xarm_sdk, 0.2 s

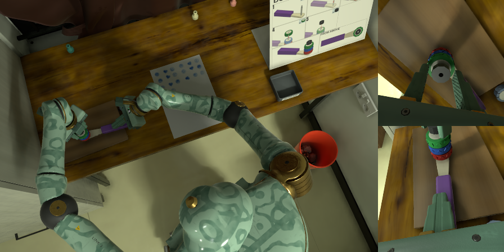R 602 51 43, 22 74 -63, 96 -28 0, 0. L 650 163 83, 0 0 -100, 32 -95 0, 38. Base. Camera 167 58 1223, 22 -17 -96, -62 -78 0
right.set_servo_cartesian([602.2, 51.1, 43.0, -179.8, -50.6, 73.4])
right.set_gripper_position(0)
left.set_servo_cartesian([649.9, 163.2, 83.2, 179.8, 0.3, 18.5])
left.set_gripper_position(294)
base.move(0.0, 0.0, 0.0)

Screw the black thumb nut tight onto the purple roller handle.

right.set_servo_cartesian([602.5, 50.9, 35.5, -179.3, -49.8, 72.9])
left.set_servo_cartesian([650.4, 163.2, 82.4, 179.8, 0.3, 45.5])
base.move(0.0, -0.1, 0.0)
